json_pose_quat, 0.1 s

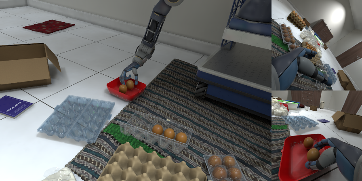R 449 -582 47, 44 43 -79, 71 -71 0, 51, tips 13 8 105, 20 71 105, 5 71 105, -9 34 55. L 566 53 225, 11 -98 13, -98 -9 18, 81, tips 13 10 103, 18 -89 104, 3 -89 105, -11 -90 102. Camera 1249 -39 592, -72 -45 -52, -57 82 7
{"right": {"position": [0.449, -0.582, 0.047], "rotation": [0.123, -0.874, -0.362, -0.301], "gripper": 0.051, "thumb": [0.013, 0.008, 0.105], "index": [0.020, 0.071, 0.105], "middle": [0.005, 0.071, 0.105], "ring": [-0.009, 0.034, 0.055]}, "left": {"position": [0.566, 0.053, 0.225], "rotation": [0.551, 0.529, -0.391, 0.514], "gripper": 0.081, "thumb": [0.013, 0.010, 0.103], "index": [0.018, -0.089, 0.104], "middle": [0.003, -0.089, 0.105], "ring": [-0.011, -0.090, 0.102]}}

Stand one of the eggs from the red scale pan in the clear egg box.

{"right": {"gripper": 0.041, "thumb": [0.013, 0.012, 0.105], "index": [0.020, 0.066, 0.105], "middle": [0.005, 0.066, 0.105]}}
